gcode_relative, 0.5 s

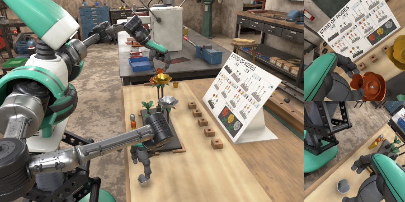R 380 -313 88, 1 0 -100, -30 95 0, 63, tips 15 8 124, 24 85 125, 6 86 125, -10 40 66, -22 39 60. L 506 134 253, 1 1 -100, -100 0 -1, 31, tips 16 -23 125, 24 -69 125, 6 -69 125, -10 -42 59, -22 -40 54. Base. Camera 360 -895 598, 9 89 -44, 99 -12 -4

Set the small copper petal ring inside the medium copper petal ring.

T1 G91 G1 X0.0 Y0.0 Z0.0 A0.0 B0.0 C0.0 S62.8
T2 G91 G1 X-9.1 Y-8.7 Z-11.3 A0.6 B-1.5 C-1.3 S16.7
